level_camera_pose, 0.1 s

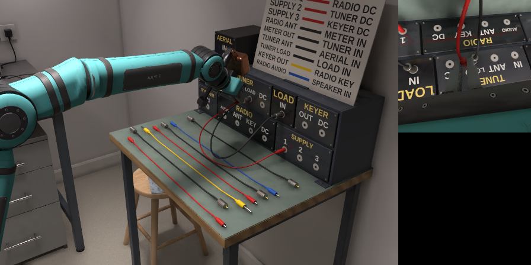R 122 505 1251, 49 68 54, -74 0 67, 10. Camera 688, 0 45 89, 100 1 0
R531626563549568554426500567010

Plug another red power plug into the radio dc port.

R538637555559568543441500580000
